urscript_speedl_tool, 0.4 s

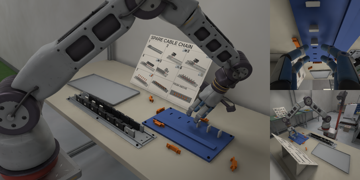R 255 443 742, -30 91 30, -71 0 -70, 32, tips 18 -24 147, 18 24 147, -18 24 146, -18 -24 147. Base. Camera 1341, 1 42 91, 100 -3 0

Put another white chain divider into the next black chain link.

speedl(in_tool([0.013, -0.002, 0.031, 0.00, 0.00, 0.00]), a=5)
rq_move(205)
set_thumb([0.000, 0.011, 0.000])
set_index([0.000, -0.013, 0.000])
set_middle([0.000, -0.011, 0.000])
set_ring([0.000, 0.011, 0.000])
set_base([0.000, 0.000, 0.000])
